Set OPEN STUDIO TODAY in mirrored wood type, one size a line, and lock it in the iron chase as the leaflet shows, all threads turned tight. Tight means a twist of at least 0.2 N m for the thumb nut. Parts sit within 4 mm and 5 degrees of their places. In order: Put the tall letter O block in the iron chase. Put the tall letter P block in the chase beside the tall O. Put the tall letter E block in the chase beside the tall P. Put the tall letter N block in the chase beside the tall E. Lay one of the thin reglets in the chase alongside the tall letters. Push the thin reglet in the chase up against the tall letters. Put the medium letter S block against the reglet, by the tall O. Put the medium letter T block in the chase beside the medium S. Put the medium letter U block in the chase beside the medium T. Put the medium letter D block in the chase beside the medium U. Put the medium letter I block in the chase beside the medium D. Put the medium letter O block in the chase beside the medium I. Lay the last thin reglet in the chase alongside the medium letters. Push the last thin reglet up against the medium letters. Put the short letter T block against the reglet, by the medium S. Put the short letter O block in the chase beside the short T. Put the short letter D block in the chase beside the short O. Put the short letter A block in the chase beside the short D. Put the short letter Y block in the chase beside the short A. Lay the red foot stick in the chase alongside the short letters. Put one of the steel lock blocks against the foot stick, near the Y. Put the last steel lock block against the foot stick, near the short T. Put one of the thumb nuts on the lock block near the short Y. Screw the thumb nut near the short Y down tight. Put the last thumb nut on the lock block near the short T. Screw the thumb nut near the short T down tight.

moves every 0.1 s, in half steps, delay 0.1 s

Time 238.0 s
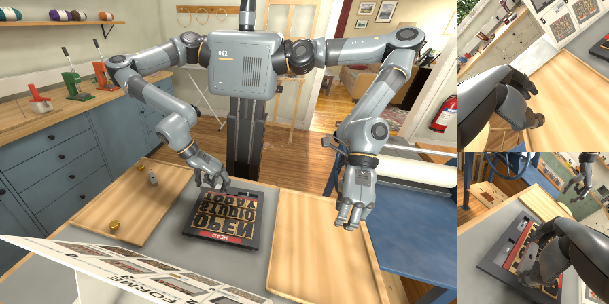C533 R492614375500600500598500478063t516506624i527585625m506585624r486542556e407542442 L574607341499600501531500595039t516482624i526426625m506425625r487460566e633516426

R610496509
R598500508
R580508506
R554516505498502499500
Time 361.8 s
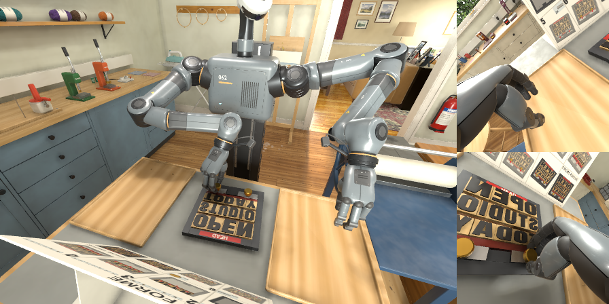C533 R493623385504600505437506422018t510530623i525565624m506563623r486542556e421577434 L574607341499600501531500595039t516482624i526426625m506426625r487460566e633527433

Rt501499500i500502500m500502500
Rt501499500i500503500m500502500
Rt504492500i501507500m500508500r500499503
Rt506491500i500505500m500510500r500499505
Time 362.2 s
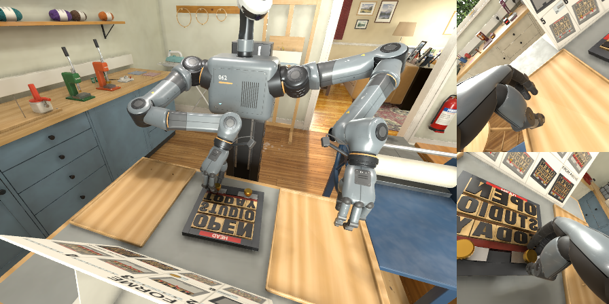C533 R493623385505600505437507422023t510527623i525568624m506565624r487542557e420577434 L574607341499600501531500595039t516482624i526426625m506426625r487460566e633527433

Rt506494500m500507500r500499506
Rm500502501r500500506
R500494500t501501501r500500504e499488494
R500478500e497476490
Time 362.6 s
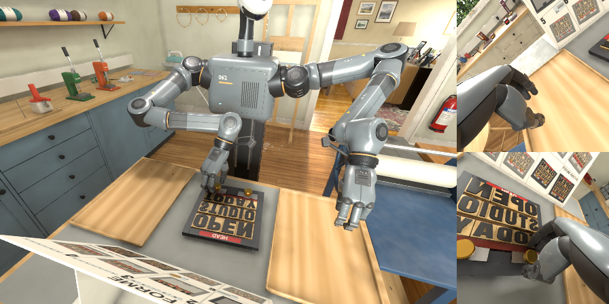C533 R493623385505600505437507422037t516520623i526573624m506574624r487540564e420577434 L574607341499600501531500595039t516482624i526426625m506426625r487460566e633527433

R500458500t500501500r500500501e497474490
R499438502e496474492
R490432500500498500500
R473444500499496502500
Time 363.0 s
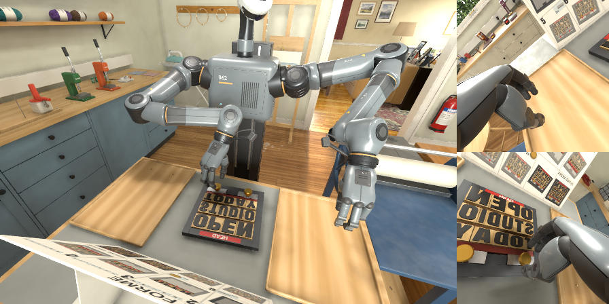C533 R493617385505600505437507422036t516521624i526573624m506573625r487540566e420572432 L574607341499600501531500595039t516482624i526426625m506426625r487460566e633527433

R452464497499492502500
R431484496499488502500
R412496495499486502500
R396500496497484500500e427470586
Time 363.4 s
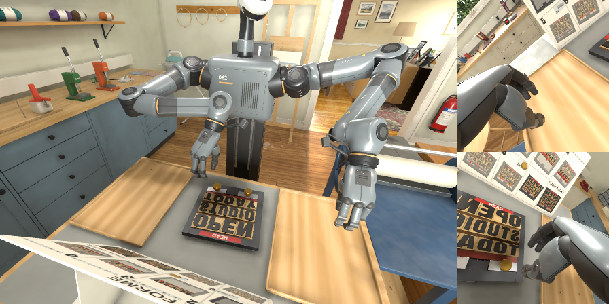C533 R483606384504600505442506419036t516521623i526573624m506573625r487540566e412567437 L574607341499600501531500595039t516482624i526426625m506426625r487460566e633527433

R388500497496482502500e425460602
R386498500496482502500
R385498505497482500500
R386500510497482500500
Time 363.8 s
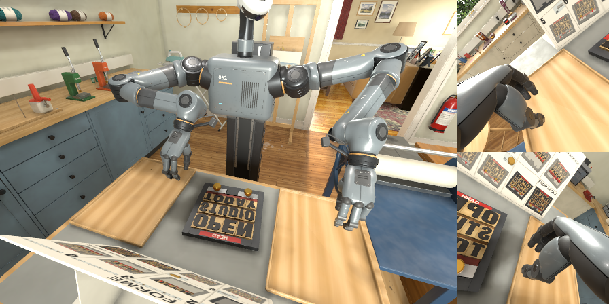C533 R460606383502600502453503412036t516521623i526573624m506573625r487540566e396560458 L574607341499600501531500595039t516482624i526426625m506426625r487460566e633527433

R394500516496482502500
R406500520496484502500
R424500519499488502500
R445500514499492502500
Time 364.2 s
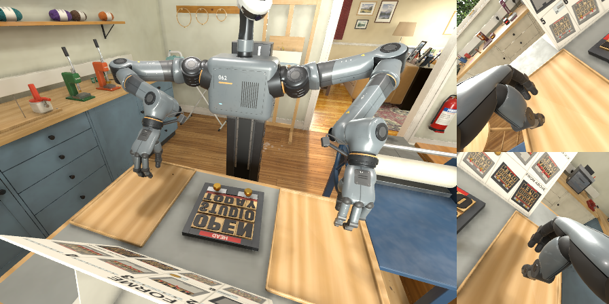C533 R437606385501600500465500406036t516521623i526573624m506573625r487540566e390549482 L574607341499600501531500595039t516482624i526426625m506426625r487460566e633527433

R466500510500494500500
R485500504500498500500
hold
hold
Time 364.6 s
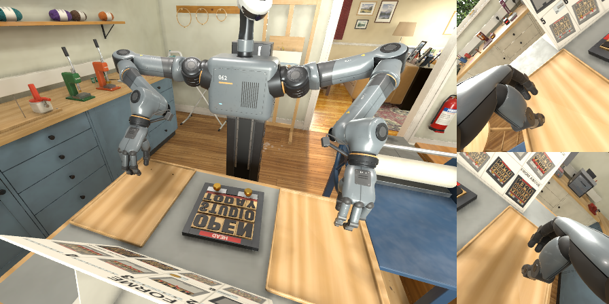C533 R428606387501600500470500405036t516521623i526573624m506573625r487540566e390543490 L574607341499600501531500595039t516482624i526426625m506426625r487460566e633527433

hold
hold
hold
hold
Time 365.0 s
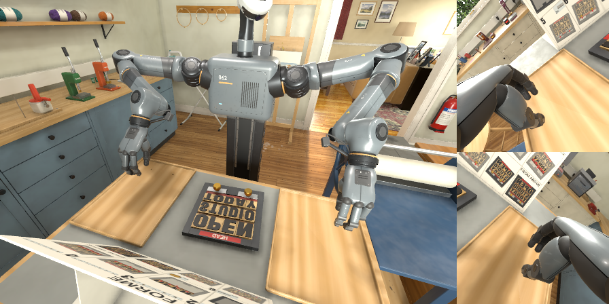C533 R429606387501600500469500405036t516521623i526573624m506573625r487540566e390543489 L574607341499600501531500595039t516482624i526426625m506426625r487460566e633527433

hold
hold
hold
hold
